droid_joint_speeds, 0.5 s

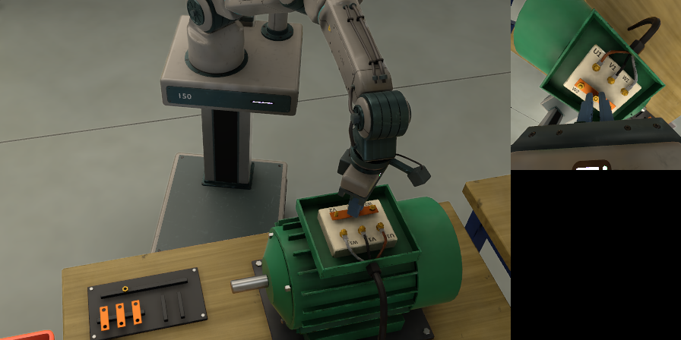R joints -46 53 -37 52 28 83 133, 628 335 291, 0 -2 -100, 90 -43 1, 10. Torso joints 552. Camera 1323 197 1128, -67 -4 -74, -9 100 3

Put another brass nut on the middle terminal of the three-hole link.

[0.02, -0.03, 0.08, 0.01, -0.07, -0.03, -0.38, 0.77, 0.000]
